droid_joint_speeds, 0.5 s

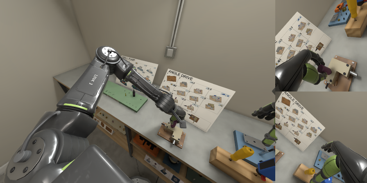R joints 91 51 -64 121 -110 98 -117, 457 -192 314, 0 0 -100, 100 0 0, 96, tips 15 -12 123, 21 106 124, 4 106 125, -13 107 122, -28 104 102. L joints 108 29 -125 116 50 -42 76, 464 46 114, 2 1 -100, -84 54 -1, 20, tips 16 -29 125, 24 -63 125, 7 -63 125, -10 -43 56, -22 -41 51. Torso joints 459. Base. Head 36 40. Camera 92 49 597, 62 45 -64, 58 -81 0

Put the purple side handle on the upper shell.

[0.00, 0.00, 0.00, 0.00, 0.00, 0.00, 0.00, 0.00, 0.000, 0.000, 0.000, 0.000, 0.000, 0.000, 0.000, 0.000, 0.000, 0.000, 0.000, 0.000, 0.000, 0.000, 0.000, 0.20, -0.07, -0.29, -0.12, 0.39, 0.60, -0.70, 0.95, 0.000, 0.000, 0.000, 0.000, 0.000, 0.000, 0.000, 0.000, 0.000, 0.000, 0.000, 0.000, 0.000, 0.000, 0.000, -0.001, 0.000, 0.000, 0.000, 0.00, 0.00]
